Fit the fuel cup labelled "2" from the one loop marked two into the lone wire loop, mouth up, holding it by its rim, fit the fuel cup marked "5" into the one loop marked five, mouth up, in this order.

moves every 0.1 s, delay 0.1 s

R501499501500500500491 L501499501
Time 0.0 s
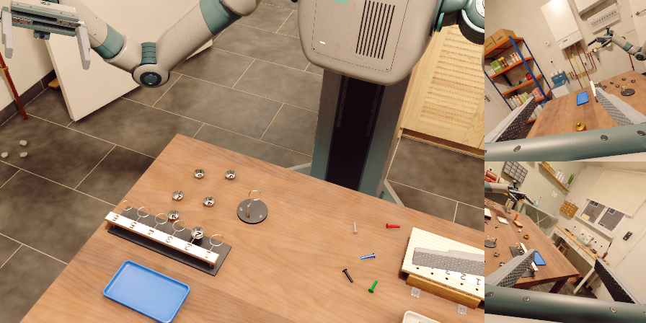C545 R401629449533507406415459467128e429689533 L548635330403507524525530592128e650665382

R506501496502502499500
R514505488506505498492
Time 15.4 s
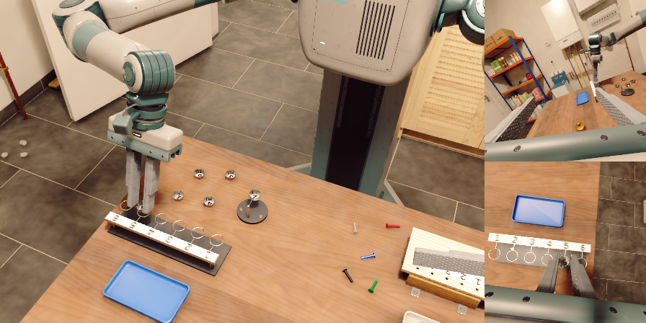C545 R444679399485594469410500544024e407632488 L548635330403507524525530592128e650665382

R500507501
R500508501
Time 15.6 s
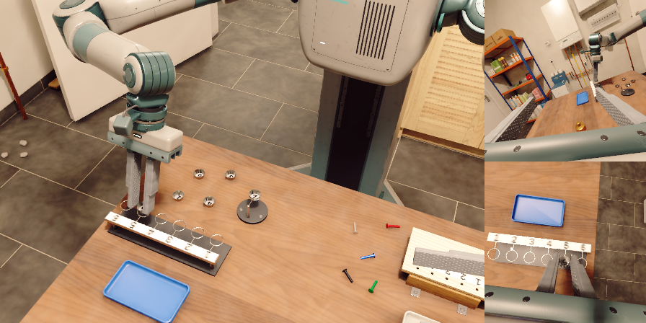C545 R444680399485594469410500544024e407632489 L548635330403507524525530592128e650665382

R500508501
R500506501
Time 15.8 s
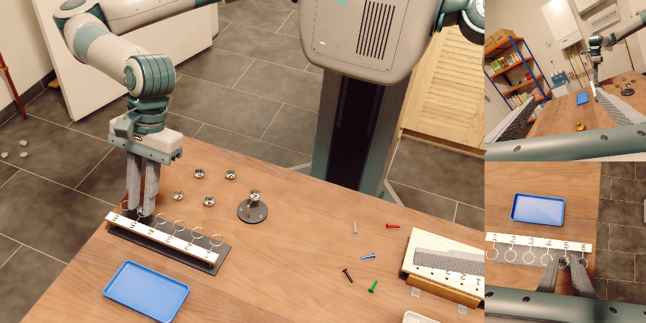C545 R444682399485594469410500544024e407633489 L548635330403507524525530592128e650665382

hold
hold
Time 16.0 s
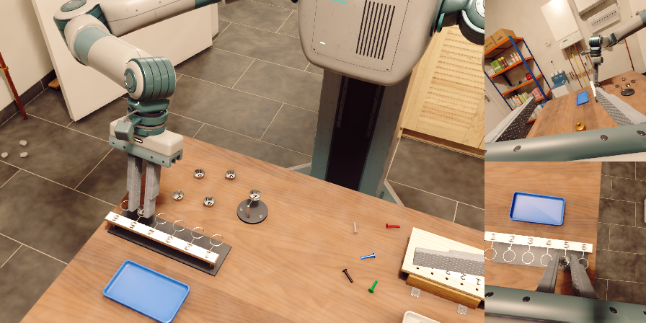C545 R444683399485594469410500544024e407633489 L548635330403507524525530592128e650665382

hold
hold
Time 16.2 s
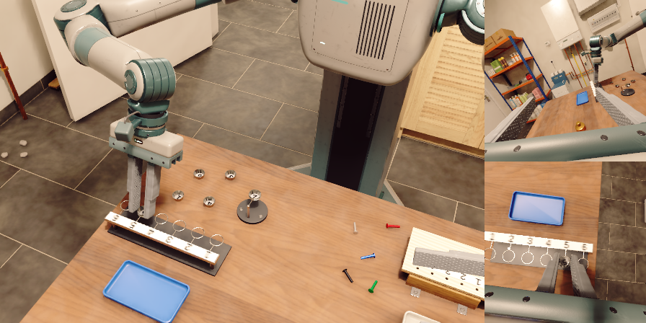C545 R444683399485594469410500544024e407634489 L548635330403507524525530592128e650665382

R500500501500500500510
R500500501500500500508
hold
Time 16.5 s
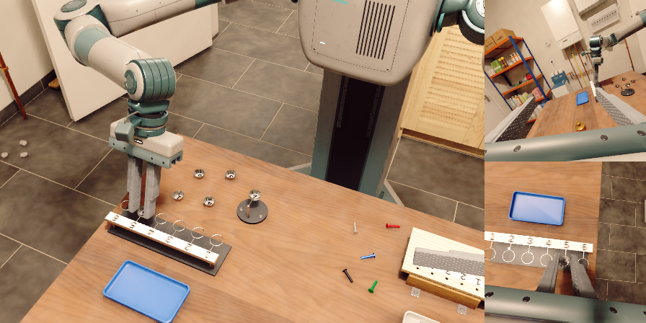C545 R444683399485594469410500544024e407634489 L548635330403507524525530592128e650665382

hold
R500495501e500495498
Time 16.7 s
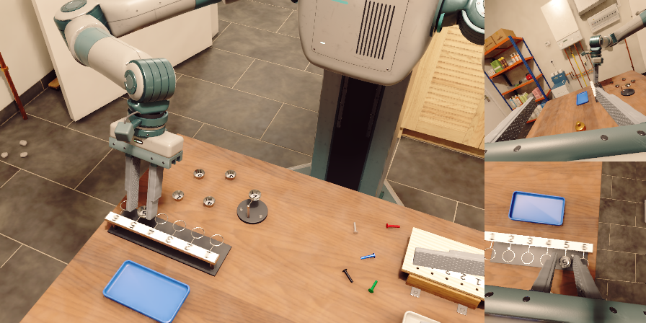C545 R444683399485594469410500544034e407634489 L548635330403507524525530592128e650665382

R500487501
R501473503500500500507
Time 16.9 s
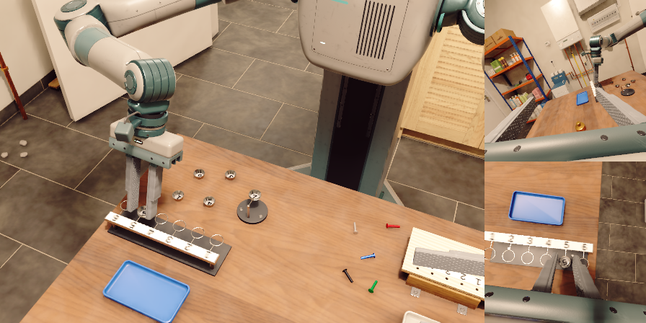C545 R444683399485594469410500544032e407634489 L548635330403507524525530592128e650665382

R502460506
R505450510500500500514
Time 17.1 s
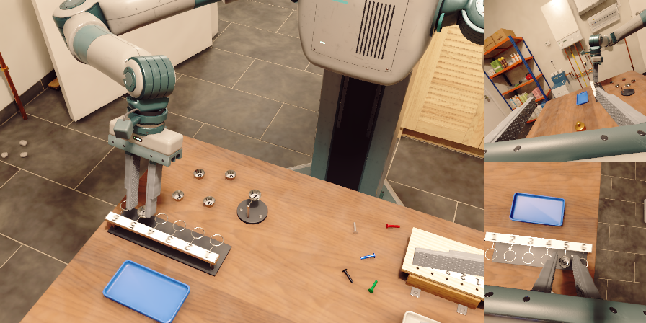C545 R444681399485594469410500544039e407632489 L548635330403507524525530592128e650665382

R508444516
R509445519500500500509
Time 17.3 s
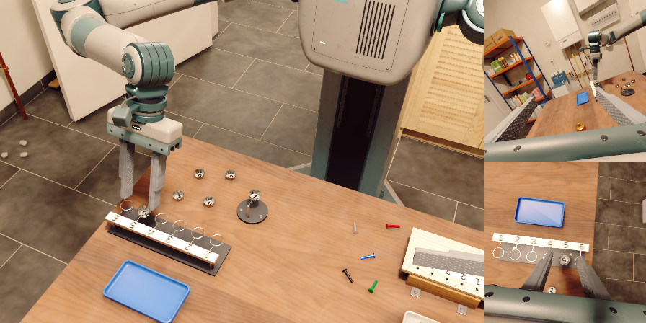C545 R445674400485594469410500544053e406628488 L548635330403507524525530592128e650665382

R509451520
R508463517
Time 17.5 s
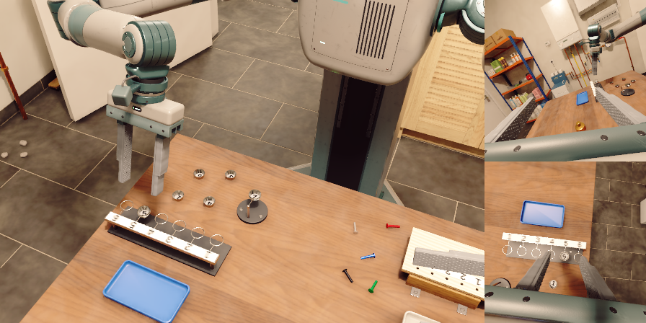C545 R446665403485594469410500544062e406624488 L548635330403507524525530592128e650665382

R505477511
hold
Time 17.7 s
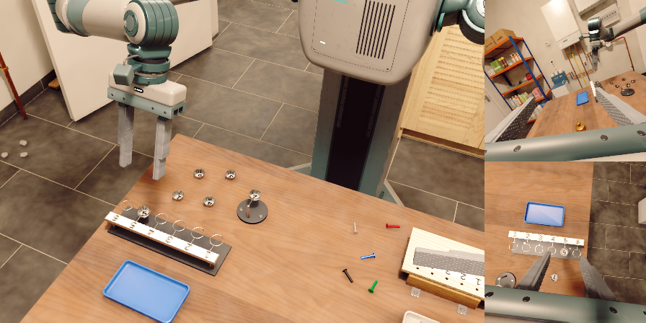C545 R447659405485594469410500544062e405621488 L548635330403507524525530592128e650665382

hold
hold
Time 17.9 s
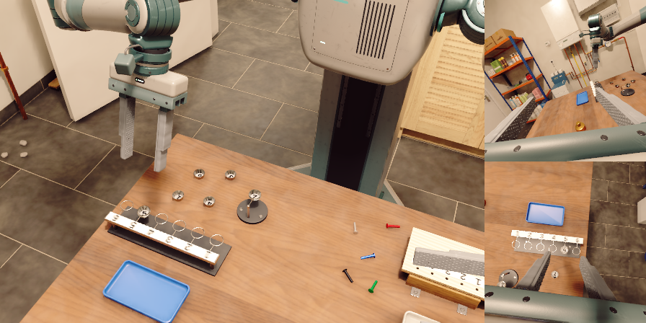C545 R448656407485594469410500544062e405619488 L548635330403507524525530592128e650665382

hold
hold
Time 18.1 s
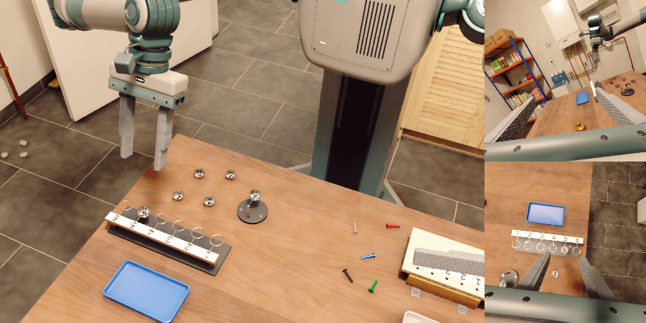C545 R448656407485594469410500544062e405619488 L548635330403507524525530592128e650665382

hold
hold
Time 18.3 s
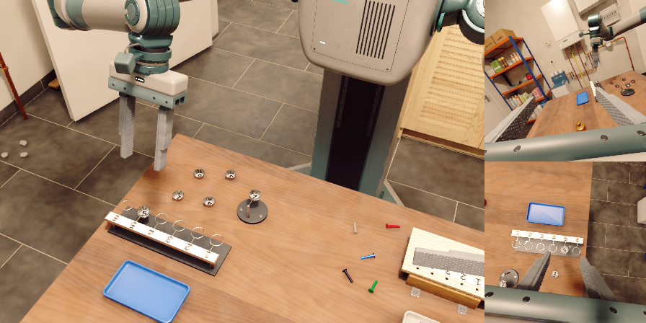C545 R448656407485594469410500544062e405619488 L548635330403507524525530592128e650665382

hold
hold
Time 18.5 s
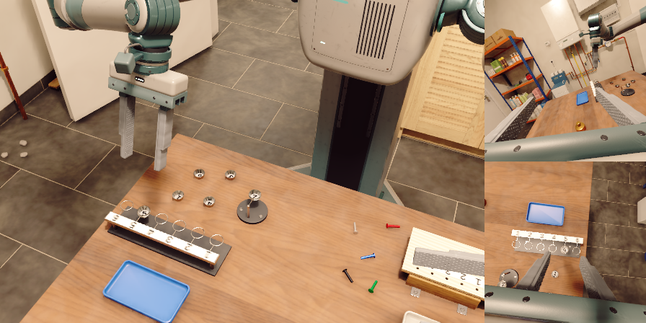C545 R448656407485594469410500544062e405619488 L548635330403507524525530592128e650665382

hold
hold
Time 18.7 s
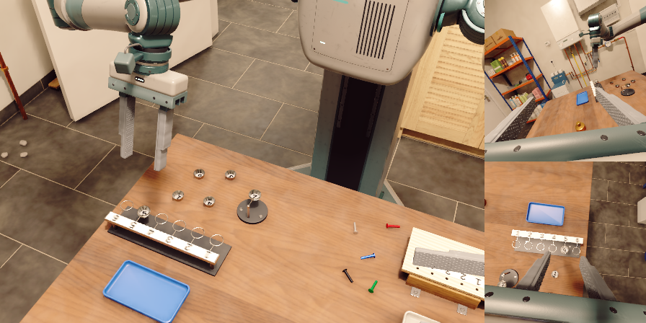C545 R448656407485594469410500544062e405619488 L548635330403507524525530592128e650665382

done
